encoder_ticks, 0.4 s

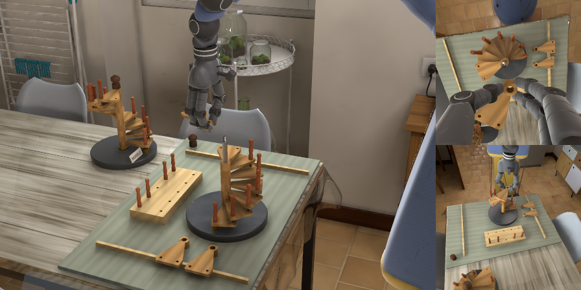R joints 123 19 -116 103 -69 27 81, 734 -8 1069, 0 0 -100, -4 100 0, 15, tips 0 -19 176, 15 19 177, -15 18 177. Torso joints 650. Base. Camera -166 1087 1735, 55 -69 -46, -79 -61 -3
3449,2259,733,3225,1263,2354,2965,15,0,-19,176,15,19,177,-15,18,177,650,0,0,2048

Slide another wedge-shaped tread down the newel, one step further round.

3451,2283,744,3267,1263,2334,3007,0,0,-8,171,15,10,174,-15,10,174,650,0,0,2048
